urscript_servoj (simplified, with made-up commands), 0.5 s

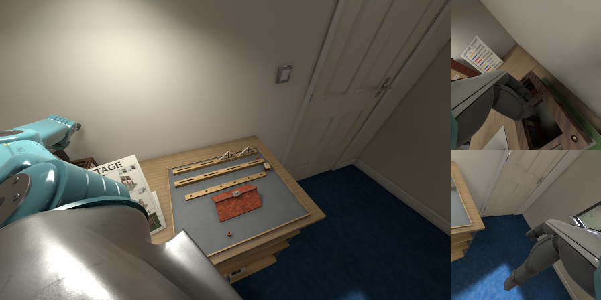R joints 76 52 -58 134 -123 100 -111, 429 -200 308, 0 0 -100, 100 0 0, 96, tips 15 -12 123, 21 106 124, 4 106 125. L joints 118 110 -130 40 59 -73 97, -40 852 131, -2 1 -100, 90 -44 -2, 12, tips 14 -31 125, 21 -57 126, 5 -57 126. Torso joints 374. Base. Head 43 41. Camera 108 57 618, 55 51 -66, 68 -73 0
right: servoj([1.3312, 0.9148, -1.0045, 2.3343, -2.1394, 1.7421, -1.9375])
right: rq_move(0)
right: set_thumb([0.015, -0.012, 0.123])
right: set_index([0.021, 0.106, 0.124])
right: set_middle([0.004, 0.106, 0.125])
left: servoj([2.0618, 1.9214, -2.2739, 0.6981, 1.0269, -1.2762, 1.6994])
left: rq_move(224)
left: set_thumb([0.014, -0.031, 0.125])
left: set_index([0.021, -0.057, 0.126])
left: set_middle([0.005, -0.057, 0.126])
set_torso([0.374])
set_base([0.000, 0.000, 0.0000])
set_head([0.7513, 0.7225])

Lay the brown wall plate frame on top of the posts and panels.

left: servoj([2.0648, 1.9216, -2.2779, 0.6980, 1.0274, -1.2752, 1.7000])
left: rq_move(190)
left: set_thumb([0.015, -0.023, 0.125])
left: set_index([0.021, -0.067, 0.126])
left: set_middle([0.005, -0.067, 0.126])
set_head([0.7492, 0.7223])
